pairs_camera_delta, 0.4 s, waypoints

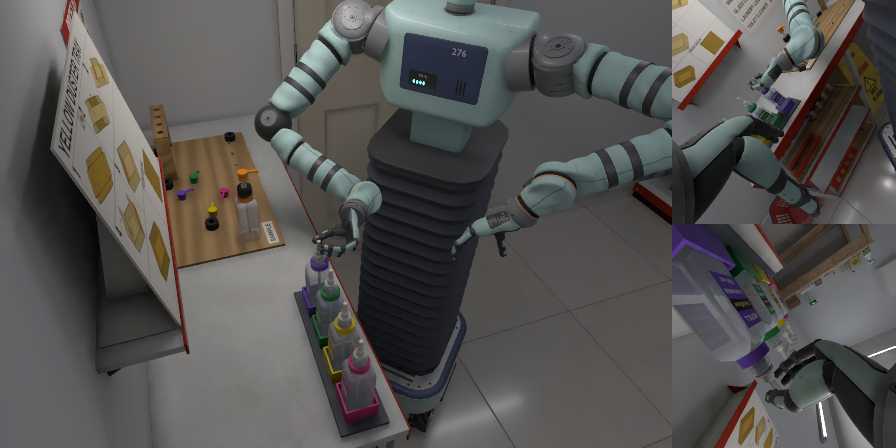R -29 43 1004, -81 21 -55, 56 57 -60, 18, tips 13 24 105, 18 54 106, 3 54 106. L 294 60 1008, -1 76 65, 100 -1 4, 81, tips 13 10 103, 18 -89 104, 3 -90 105. Base. Camera 879, 1 -76 -65

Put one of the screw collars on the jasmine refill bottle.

R: position x=-1 y=-11 z=-8 rotation rx=+1.0 ry=+1.9 rz=+0.1 grip=+8 thumb thumb_x=+0 thumb_y=-6 thumb_z=+0 index index_x=+0 index_y=+7 index_z=+0 middle middle_x=+0 middle_y=+7 middle_z=+0 | L: position x=+0 y=+0 z=+0 rotation rx=-0.1 ry=+0.0 rz=+0.0 | base forward=+0 left=+0 turn_left=+0.0
